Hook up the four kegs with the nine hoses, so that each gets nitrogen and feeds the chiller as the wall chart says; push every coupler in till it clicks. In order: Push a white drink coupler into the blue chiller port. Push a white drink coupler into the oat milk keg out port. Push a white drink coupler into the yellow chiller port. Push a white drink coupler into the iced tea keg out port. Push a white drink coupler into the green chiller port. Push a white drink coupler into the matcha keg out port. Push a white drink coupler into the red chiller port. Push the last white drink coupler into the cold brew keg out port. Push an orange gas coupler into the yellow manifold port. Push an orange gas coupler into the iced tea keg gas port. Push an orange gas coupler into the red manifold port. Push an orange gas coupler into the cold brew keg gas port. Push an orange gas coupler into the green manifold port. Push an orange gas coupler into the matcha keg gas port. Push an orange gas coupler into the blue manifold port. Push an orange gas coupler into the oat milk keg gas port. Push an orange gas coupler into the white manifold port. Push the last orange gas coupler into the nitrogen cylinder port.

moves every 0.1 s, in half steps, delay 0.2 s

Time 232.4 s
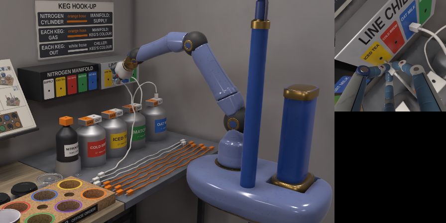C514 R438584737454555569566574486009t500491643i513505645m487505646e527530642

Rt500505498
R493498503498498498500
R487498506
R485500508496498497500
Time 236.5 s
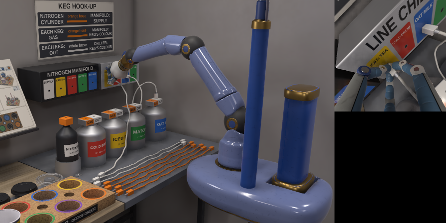C514 R431584741449553568565575490006t500494642i513506645m487506645e525535649

R486506512
R488506512
hold
hold
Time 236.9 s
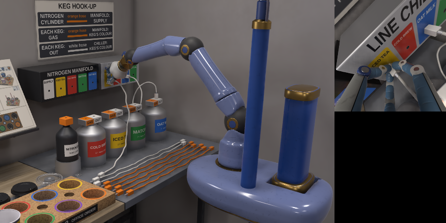C514 R430584741449552568564576491006t500495641i513505645m488506645e524536650

R492506509t500509495i482491489m519490489
R497506506t500499500i499500500m501500500
R497506506i500501500m499500500
R497506504t500498500i501501500m499501500
R505496497t500498500i501501500m499501500
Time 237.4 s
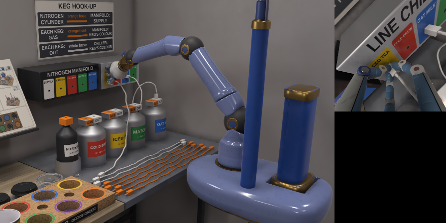C514 R430584741448551568564576491009t500494641i514505645m486506646e524535649

R512484488t500497501i502502500m499502500
R521468473t500496501i502503500m498502500
R529454458t500499500i500501500m500501499
R538444443t500498500
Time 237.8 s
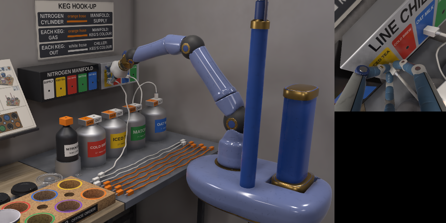C514 R432581739448551568564576491014t500491642i516507645m484508646e527532647

R542440428t500495502i500501500m500501500
R547454412491504505500t500492504i501502501m499501501
R548476403480508511500t500492504m499502501
R545490408465514515500m499501501
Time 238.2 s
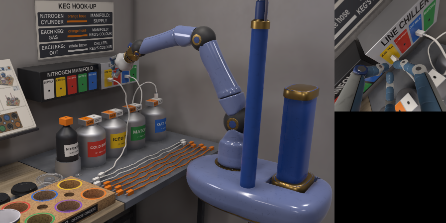C514 R441570724448552568562577489018t500486644i516508645m484509645e538522635

R540496417457520517500t500497502i501501501m499501501
R534498429451522516500t500498501
R529498434449524512500
R526498439448526508500
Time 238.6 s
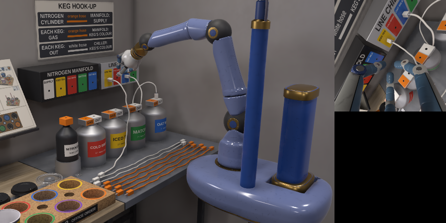C514 R449569709449560561551579465023t500481647i517509646m483510646e547518629

R526498441448526506500
R523500443448528506500
R523500445449530504500
R519504446451532504500
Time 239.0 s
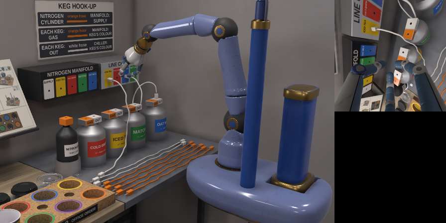C514 R455569694454578543533560428024t500480647i517510647m482510647e553516625

R517512448453534504500
R512520449455536505500
R506526450455536505500
R500534453456538507500
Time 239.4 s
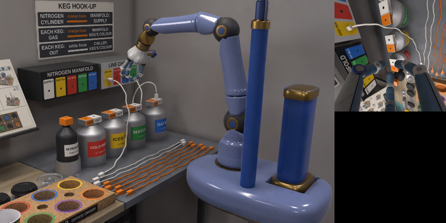C514 R459572683459587527511534406024t500480647i517510647m482510647e554516625

R495540459458538509500
R492546464458538509500
R487548467460540510500
R484548471460540508500
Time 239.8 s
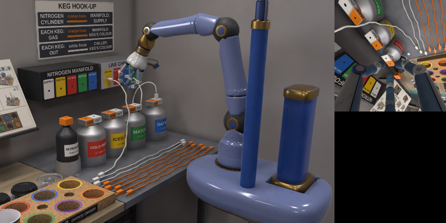C514 R458580673459591511482504402024t500480647i517510647m482510647e553516625

R485548469460540508500
R484548471459538505500
R484550473459538501500
R484550473458536497500
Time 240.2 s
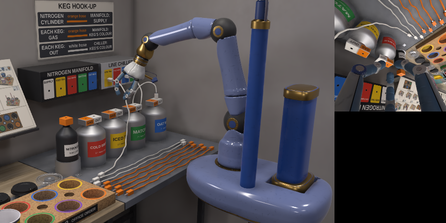C514 R455590667455589498455475414024t500480647i517510647m482510647e551517627

R484550471456536495500
R484548471457534493500
R484548471457534489500
R482550471458534487500
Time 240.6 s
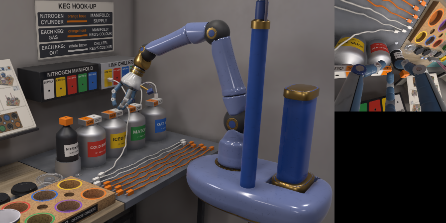C514 R452600661456588484436456436024t500480647i517510647m482510647e546518630

R482554471458534485500
R483556469458532483500
R481558469456532483500
R479560466459532481500e449532524
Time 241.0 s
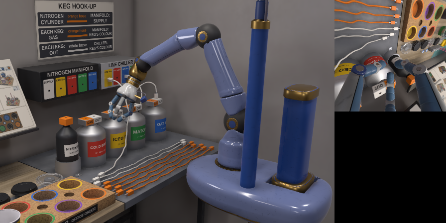C514 R448612653459585466418450474024t500480647i517510647m482510647e536524637

R479566466459530479500
R477578470459530477500
R475590478463528478500
R473604490476518486500
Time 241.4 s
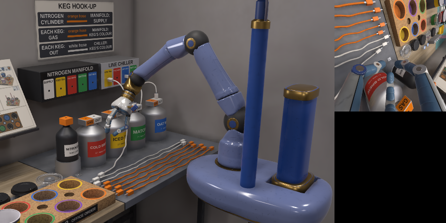C514 R443626646462578451408461508024t500480647i517510647m482510647e525532643

R476610500
R483590505
R491558507
R495528503
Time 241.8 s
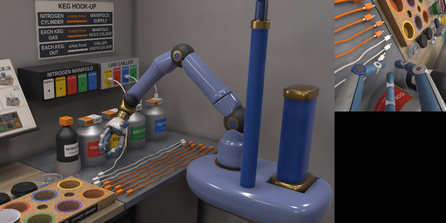C514 R438647645464575445407469519024t500480647i517510647m482510647e514545651

hold
R500500502
hold
hold
hold
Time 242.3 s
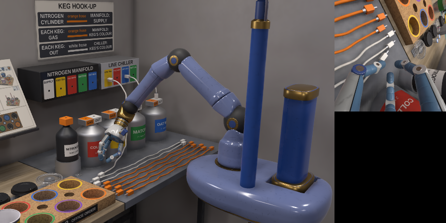C514 R438651645463575446407468518024t500480647i517510647m482510647e513548653

R497508493500490502500
R496518485497480504500
R495526481495476503500
R493528479495476505500
R493530479497484504500
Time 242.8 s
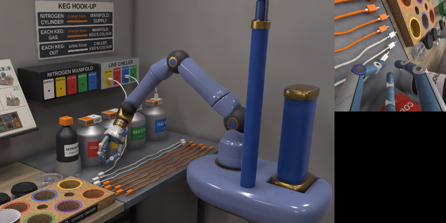C514 R437653643467574442406467510024t500480647i517510647m482510647e510552654

R495530481
R498528488
R499524492
R498518498
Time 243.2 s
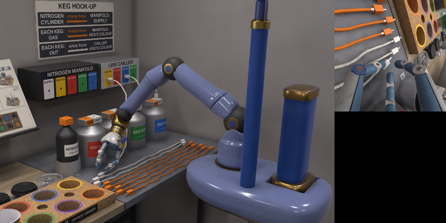C514 R436660639472573437406465502024t500480647i517510647m482510647e507558655

R500512500
R500508500
R500506500
hold
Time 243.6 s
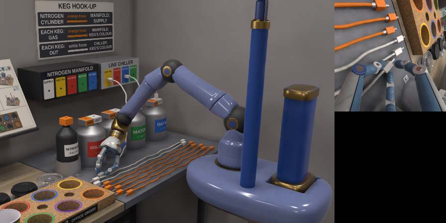C514 R436663639472573438406465502024t500480647i517510647m482510647e506560656

Rt500499500
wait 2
Rt500504501i496498500m504497500
hold
Rm504498500
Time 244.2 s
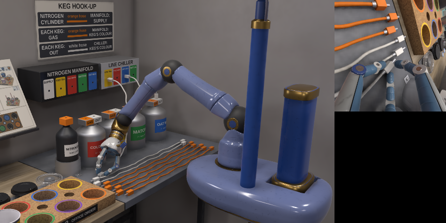C514 R436663639472573438406466502024t500480646i517510647m482510647e506560656

Rt500505498i492496497m507496497
Rt500511495i486492493m515492493
Ri487492493m515491492
Rt500508497i494497497m510493495
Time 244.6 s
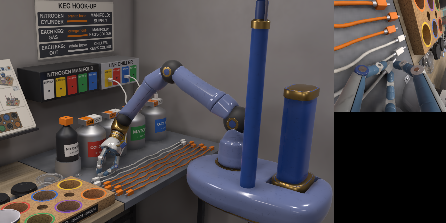C514 R436664639472573438406465502014t500484647i511507646m486509647e506560656

Rt500505498i499499499m507493496
R500496500t500503499i502501501m504495498
R500488500
R500478500t500507497i497499499m508493495
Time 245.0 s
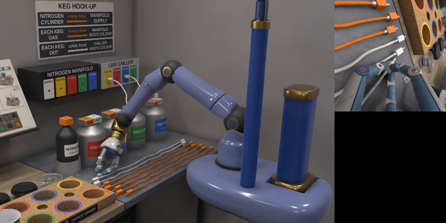C514 R436664639472573438406465502009t500485647i506504643m488510647e506560656

R502466500t500511495i492495496m513490492e506478487
R502460500t500513493i489494493m516488490
R500462498t500514493m517487490
R500466500498498500500t500512494i493496496m515488491
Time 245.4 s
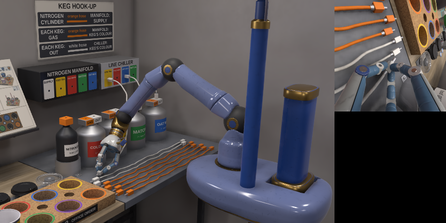C514 R436658639472573438406465502008t500485647i505503643m488510647e508555654

R500472500m516488490
R500480502t500512494
hold
R500498500
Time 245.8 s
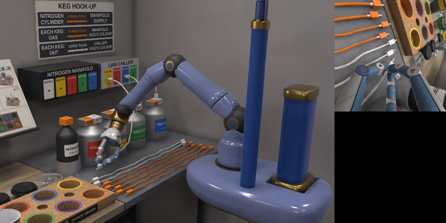C514 R436652639472572437406465502006t500486646i504502642m488510647e509552653

hold
hold
hold
R505474507502500500500i495497497m515487489
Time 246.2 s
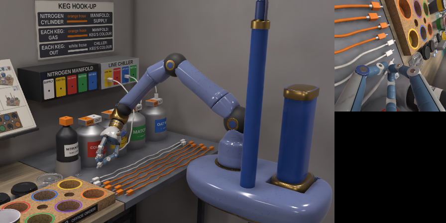C514 R436651639472572437406465502006t500486646i504502642m488510647e509552653

R512446516506498503500
R518420523516492511500
R520408526526484516500
R520404524533480520500t500513493m516486488
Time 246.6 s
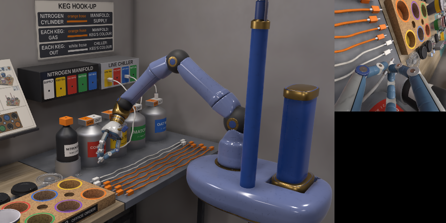C514 R438642642471575440407462498006t500486646i504502642m488509647e514545651

R518410523535478520500t500515492i492496495m518485487
R517418521536478518500t500517491i490495494m520483485
R515424519536478518500i490495493m521483484
R515426519538476516500
